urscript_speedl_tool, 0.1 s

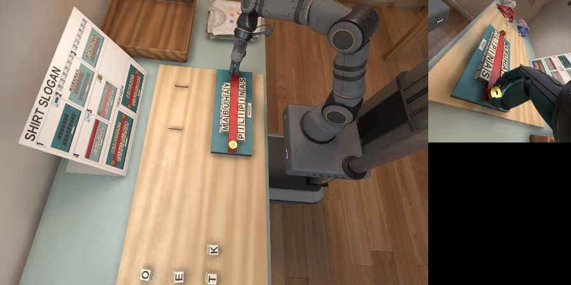R 126 679 571, 0 100 1, -41 1 -91, 21, tips 12 22 105, 21 56 105, 5 55 105. Base. Camera 739, 6 93 37, 100 -7 0

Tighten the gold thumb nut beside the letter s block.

speedl(in_tool([0.000, 0.000, 0.000, -0.06, 0.06, 1.96]), a=5)
rq_move(236)
set_thumb([0.000, 0.000, 0.000])
set_index([0.000, 0.000, 0.000])
set_middle([0.000, 0.000, 0.000])
set_base([0.000, 0.000, 0.00])
